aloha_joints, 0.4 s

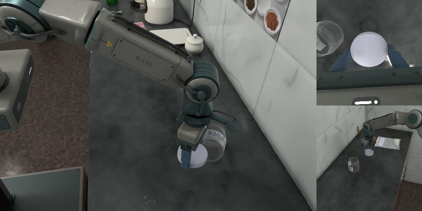R joints 41 62 26 60 -26 62 -158, 647 -327 129, 1 -1 -100, -61 -79 0, 75. Torso joints 585. Camera 476 -760 685, 14 74 -66, 98 -18 1
[0.723, 1.088, 0.460, 1.048, -0.462, 1.090, -2.753, 0.68, 0.585]

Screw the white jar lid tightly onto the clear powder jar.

[0.573, 1.135, 0.501, 0.917, -0.494, 1.180, -2.848, 0.60, 0.585]
